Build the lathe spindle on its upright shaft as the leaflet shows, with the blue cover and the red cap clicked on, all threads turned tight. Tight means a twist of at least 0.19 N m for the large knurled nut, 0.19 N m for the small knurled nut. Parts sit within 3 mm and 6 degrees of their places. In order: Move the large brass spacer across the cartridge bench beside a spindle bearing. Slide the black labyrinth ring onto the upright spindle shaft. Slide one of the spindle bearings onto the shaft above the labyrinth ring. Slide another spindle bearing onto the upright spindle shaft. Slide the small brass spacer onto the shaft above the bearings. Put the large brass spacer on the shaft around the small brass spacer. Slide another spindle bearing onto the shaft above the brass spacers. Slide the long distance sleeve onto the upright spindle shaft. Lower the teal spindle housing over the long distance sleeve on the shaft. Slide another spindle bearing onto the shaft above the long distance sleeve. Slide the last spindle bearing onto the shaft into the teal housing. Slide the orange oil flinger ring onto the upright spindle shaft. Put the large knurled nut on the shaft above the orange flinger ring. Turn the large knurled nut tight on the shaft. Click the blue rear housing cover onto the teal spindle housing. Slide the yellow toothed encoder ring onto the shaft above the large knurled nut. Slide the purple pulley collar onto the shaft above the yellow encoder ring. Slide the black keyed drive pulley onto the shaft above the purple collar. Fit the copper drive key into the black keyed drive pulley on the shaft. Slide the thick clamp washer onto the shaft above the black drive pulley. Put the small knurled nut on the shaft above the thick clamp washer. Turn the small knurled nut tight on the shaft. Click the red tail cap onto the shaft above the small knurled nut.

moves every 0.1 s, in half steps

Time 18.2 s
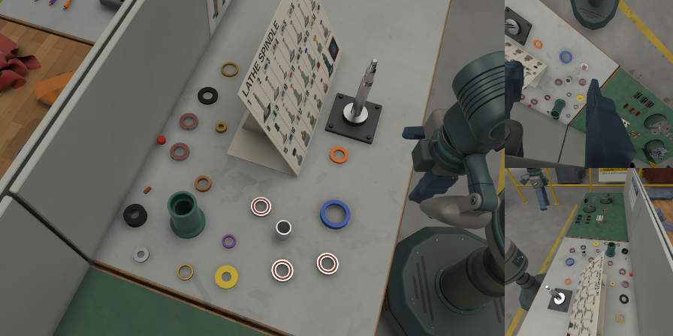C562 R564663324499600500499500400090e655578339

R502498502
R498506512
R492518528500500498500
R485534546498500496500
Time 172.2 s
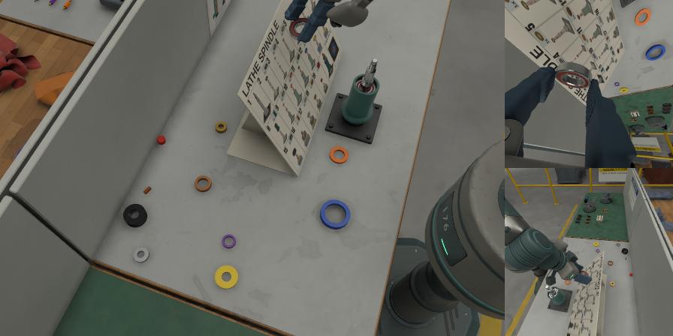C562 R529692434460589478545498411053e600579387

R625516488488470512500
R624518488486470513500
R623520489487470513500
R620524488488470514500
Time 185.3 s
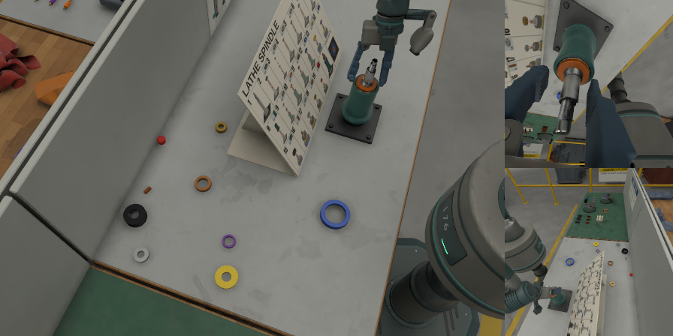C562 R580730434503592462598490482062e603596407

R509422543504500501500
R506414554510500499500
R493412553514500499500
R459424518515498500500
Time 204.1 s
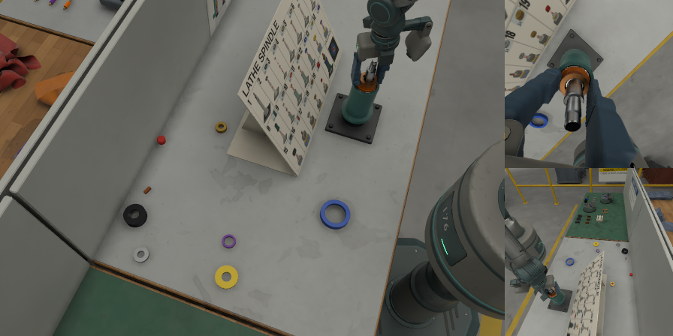C562 R579733438512599501599488506045e598588396

R504496496500500500500
R504496494500516500491
R505496486500548500500
R502496480500578500500
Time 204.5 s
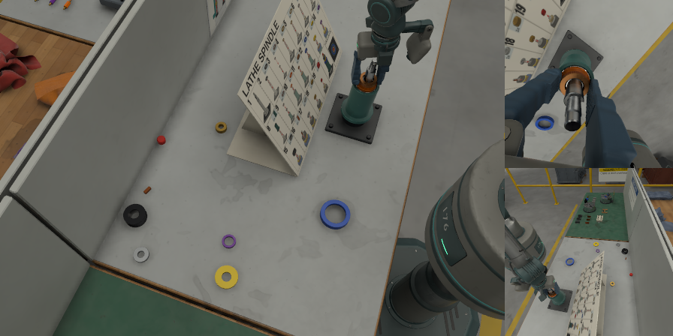C562 R579733437512599500599488497045e598588396

R497496478500598500500
R493496477500608500500
R487496480500612500500
R483496483500610500500
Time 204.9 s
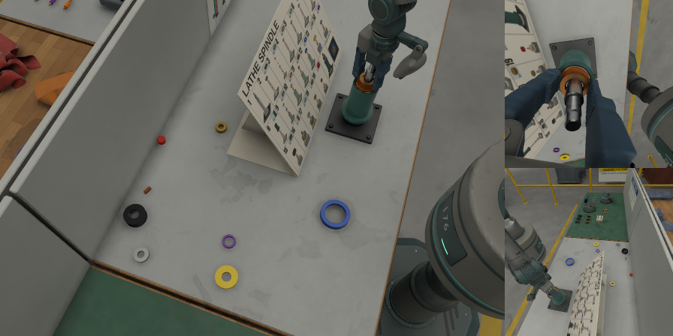C562 R577733433508599491563488424045e598588397

R481496488500610500500
R479496492500610500500
R478496496500610500500
R478496503502608500500
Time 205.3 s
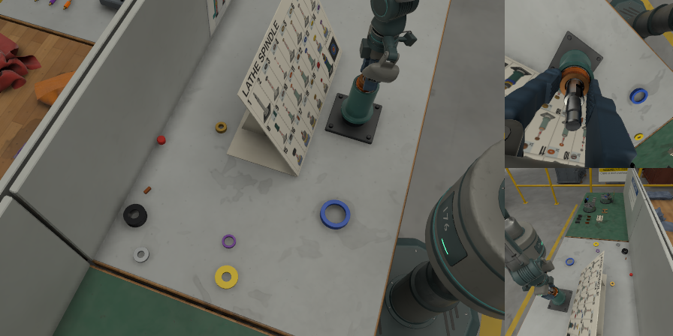C562 R573733431501599488496488401045e599588397

R479496508502608502500
R482496514503610501500
R485496517503610501500
R489496520503608500500
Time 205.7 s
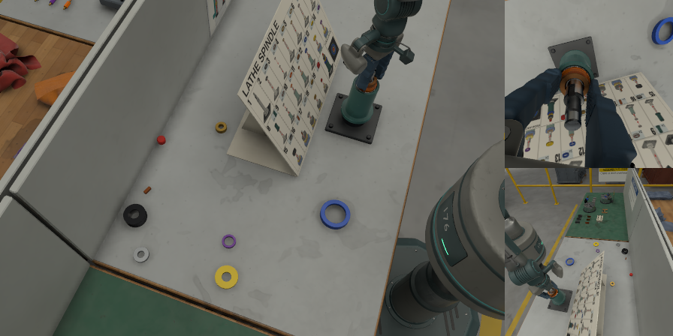C562 R569733433490599492418487444045e600588398

R493496522503608499500
R497498525503608499500
R504498525502610498500
R507498524504606498500
